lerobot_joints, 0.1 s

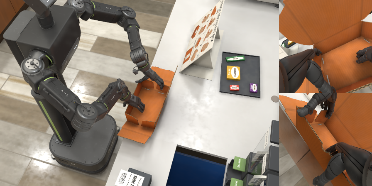R joints 79 28 -115 109 38 -61 87, 446 -38 913, -15 -4 -99, 96 25 -15, 81, tips 13 -7 103, 17 89 104, 4 90 105, -11 90 102, -24 88 86. L joints 50 38 -71 108 37 -72 78, 498 83 955, -15 -25 -95, -98 -10 18, 81, tips 13 31 89, 18 -110 90, 4 -111 91, -11 -113 86, -26 -105 70. Torso joints 838. Base. Camera 789 -848 2323, -20 53 -83, 95 30 -3
{"right_j1.pos": 78.7, "right_j2.pos": 27.6, "right_j3.pos": -114.7, "right_j4.pos": 108.9, "right_j5.pos": 38.1, "right_j6.pos": -61.0, "right_j7.pos": 87.4, "right_grip.pos": 100, "right_thumb_x.pos": 13.2, "right_thumb_y.pos": -6.9, "right_thumb_z.pos": 102.8, "right_index_x.pos": 17.3, "right_index_y.pos": 88.9, "right_index_z.pos": 104.3, "right_middle_x.pos": 3.6, "right_middle_y.pos": 89.8, "right_middle_z.pos": 105.3, "right_ring_x.pos": -10.8, "right_ring_y.pos": 90.4, "right_ring_z.pos": 101.9, "right_little_x.pos": -23.8, "right_little_y.pos": 87.9, "right_little_z.pos": 85.8, "left_j1.pos": 50.4, "left_j2.pos": 38.4, "left_j3.pos": -70.7, "left_j4.pos": 107.6, "left_j5.pos": 37.5, "left_j6.pos": -72.3, "left_j7.pos": 77.8, "left_grip.pos": 100, "left_thumb_x.pos": 13.0, "left_thumb_y.pos": 31.2, "left_thumb_z.pos": 89.2, "left_index_x.pos": 17.6, "left_index_y.pos": -109.9, "left_index_z.pos": 89.7, "left_middle_x.pos": 4.5, "left_middle_y.pos": -110.5, "left_middle_z.pos": 91.0, "left_ring_x.pos": -10.6, "left_ring_y.pos": -113.1, "left_ring_z.pos": 85.8, "left_little_x.pos": -25.7, "left_little_y.pos": -105.0, "left_little_z.pos": 70.1, "t1.pos": 838.4, "forward.pos": 0.0, "left.pos": 0.0, "turn_left.pos": 0.0}

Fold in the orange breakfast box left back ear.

{"right_j1.pos": 78.3, "right_j2.pos": 27.1, "right_j3.pos": -115.1, "right_j4.pos": 106.9, "right_j5.pos": 41.4, "right_j6.pos": -59.7, "right_j7.pos": 85.5, "right_grip.pos": 85, "right_thumb_x.pos": 12.9, "right_thumb_y.pos": -6.9, "right_thumb_z.pos": 102.8, "right_index_x.pos": 17.2, "right_index_y.pos": 89.0, "right_index_z.pos": 104.5, "right_middle_x.pos": 4.1, "right_middle_y.pos": 79.6, "right_middle_z.pos": 108.3, "right_ring_x.pos": -10.8, "right_ring_y.pos": 90.6, "right_ring_z.pos": 101.9, "right_little_x.pos": -23.9, "right_little_y.pos": 88.0, "right_little_z.pos": 85.9, "left_j1.pos": 50.5, "left_j2.pos": 38.3, "left_j3.pos": -70.6, "left_j4.pos": 107.1, "left_j5.pos": 38.5, "left_j6.pos": -72.2, "left_j7.pos": 77.5, "left_grip.pos": 100, "left_thumb_x.pos": 13.1, "left_thumb_y.pos": 30.6, "left_thumb_z.pos": 89.0, "left_index_x.pos": 18.1, "left_index_y.pos": -110.4, "left_index_z.pos": 89.7, "left_middle_x.pos": -0.4, "left_middle_y.pos": -111.8, "left_middle_z.pos": 89.7, "left_ring_x.pos": -5.3, "left_ring_y.pos": -103.0, "left_ring_z.pos": 91.8, "left_little_x.pos": -25.5, "left_little_y.pos": -105.8, "left_little_z.pos": 68.9, "t1.pos": 837.5, "forward.pos": -0.1, "left.pos": 0.0, "turn_left.pos": 0.0}
